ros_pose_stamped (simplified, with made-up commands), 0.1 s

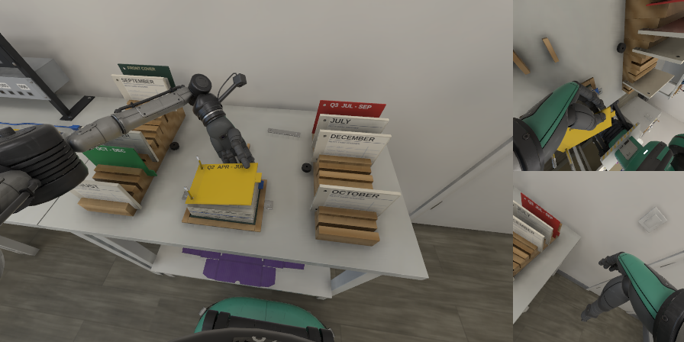R 404 -404 258, 1 1 -100, 100 0 1, 96, tips 15 -12 123, 21 106 124, 4 106 125, -13 107 122, -28 104 102. L 429 81 91, -87 -49 6, -12 32 94, 0, tips 16 -40 124, 24 -55 125, 6 -52 125, -11 -43 56, -22 -42 51. Base. Head 8 45. Camera 143 11 464, 59 10 -80, 14 -99 -2
right_pose: {position: {x: 0.4040, y: -0.4039, z: 0.2579}, orientation: {x: -0.705, y: -0.709, z: -0.008, w: 0.001}}
right_gripper: {position: 0.0960}
right_thumb: {thumb_x: 0.0150, thumb_y: -0.0120, thumb_z: 0.1231}
right_index: {index_x: 0.0211, index_y: 0.1056, index_z: 0.1242}
right_middle: {middle_x: 0.0040, middle_y: 0.1063, middle_z: 0.1253}
right_ring: {ring_x: -0.0125, ring_y: 0.1067, ring_z: 0.1216}
right_little: {little_x: -0.0281, little_y: 0.1044, little_z: 0.1022}
left_pose: {position: {x: 0.4293, y: 0.0806, z: 0.0906}, orientation: {x: 0.523, y: -0.445, z: -0.254, w: 0.682}}
left_gripper: {position: 0.0000}
left_thumb: {thumb_x: 0.0155, thumb_y: -0.0402, thumb_z: 0.1244}
left_index: {index_x: 0.0237, index_y: -0.0546, index_z: 0.1254}
left_middle: {middle_x: 0.0063, middle_y: -0.0519, middle_z: 0.1250}
left_ring: {ring_x: -0.0106, ring_y: -0.0426, ring_z: 0.0559}
left_little: {little_x: -0.0221, little_y: -0.0417, little_z: 0.0513}
base: {forward: 0.0000, left: 0.0000, turn_left: 0.000}
head: {pan: 0.139, tilt: 0.785}

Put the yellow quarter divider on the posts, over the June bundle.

right_thumb: {thumb_x: 0.0149, thumb_y: -0.0120, thumb_z: 0.1231}
left_pose: {position: {x: 0.4304, y: 0.0806, z: 0.0903}, orientation: {x: 0.523, y: -0.445, z: -0.254, w: 0.682}}
left_gripper: {position: 0.0003}
left_thumb: {thumb_x: 0.0155, thumb_y: -0.0392, thumb_z: 0.1244}
left_index: {index_x: 0.0237, index_y: -0.0556, index_z: 0.1254}
left_middle: {middle_x: 0.0063, middle_y: -0.0529, middle_z: 0.1250}
left_ring: {ring_x: -0.0103, ring_y: -0.0425, ring_z: 0.0558}
left_little: {little_x: -0.0214, little_y: -0.0408, little_z: 0.0521}
base: {forward: 0.0002, left: 0.0001, turn_left: 0.000}
head: {pan: 0.140, tilt: 0.784}
